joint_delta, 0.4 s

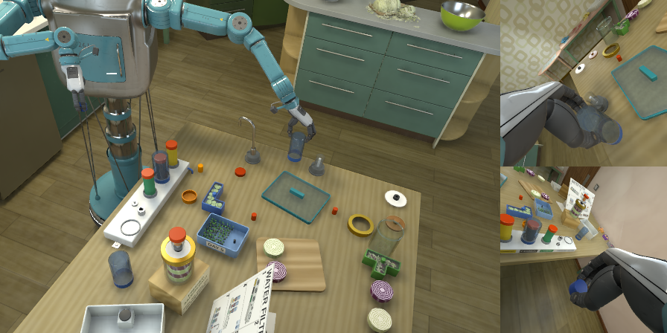R joints 84 18 -85 125 47 -95 86, 376 12 279, 0 0 -100, 96 28 0, 22, tips 15 25 124, 21 63 125, 4 62 125. L joints 75 88 -111 55 76 -32 59, 288 813 140, -1 1 -100, -33 -95 0, 51, tips 15 -12 124, 21 -79 125, 4 -78 125. Torso joints 437. Base. Camera 1531 534 1146, -72 6 -69, -1 100 9

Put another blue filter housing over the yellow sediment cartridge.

R500500499500500501500485t502515496i500489496m501496499 L604589603706351303536485t502472495i500518497m500510498 B500500500
